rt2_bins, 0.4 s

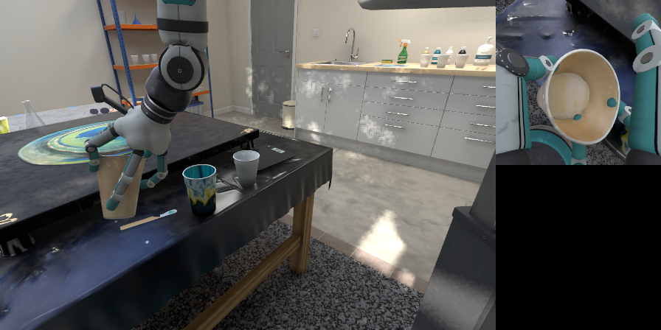R 521 -307 208, 63 -8 -77, -66 -57 -48, 80, tips 0 -48 146, 89 -29 145, 28 39 146, -28 40 146, -89 -29 145. Camera 271 168 433, -1 -90 -43, -100 2 -3

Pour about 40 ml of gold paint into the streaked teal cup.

0 104 109 138 160 142 85 149 128 128 128 128 128 128 128 128 128 128 128 128 128 128 128
